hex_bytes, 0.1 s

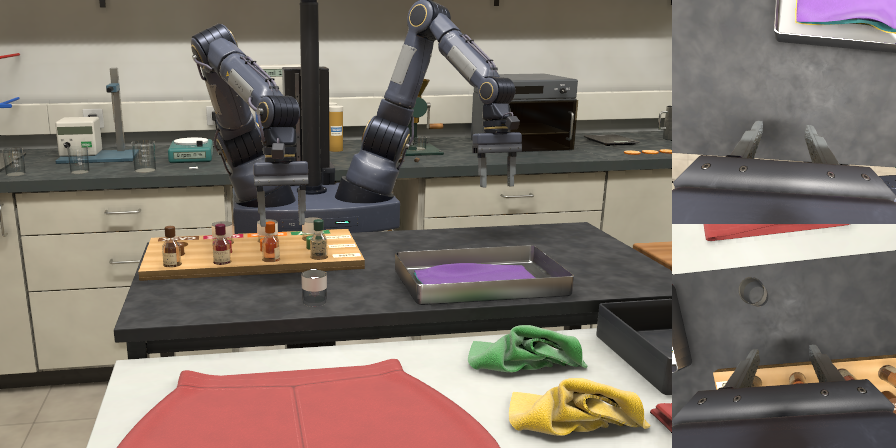R -115 405 1431, 2 98 -18, -99 0 -13, 70. L 398 394 1726, 2 99 -17, -99 0 -13, 59. Base. Camera 550, 0 28 96, 100 1 0

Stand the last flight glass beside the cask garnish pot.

8D578186C8008008005DF800800800800800800759800800800
